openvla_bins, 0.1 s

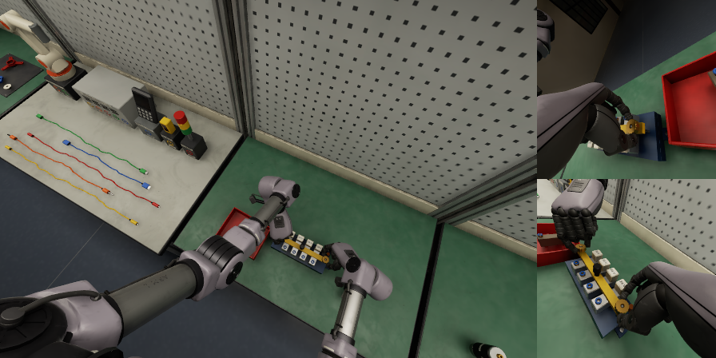R 213 291 858, -29 50 82, -7 -86 50, 12, tips 12 27 124, 22 65 125, 5 44 66, -12 41 58, -27 37 54. L 46 213 896, 24 47 85, -3 -87 49, 12, tips 15 -27 124, 22 -65 125, 5 -43 66, -12 -42 58, -27 -39 53. Base. Camera 1806, 0 -44 -90

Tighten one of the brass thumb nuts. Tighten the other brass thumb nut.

128 128 128 133 118 88 39 128 126 128 128 130 129 128 128 128 128 128 128 128 128 128 128 127 128 126 101 97 41 128 129 128 128 127 129 128 128 128 128 128 128 128 128 128 128 128 128
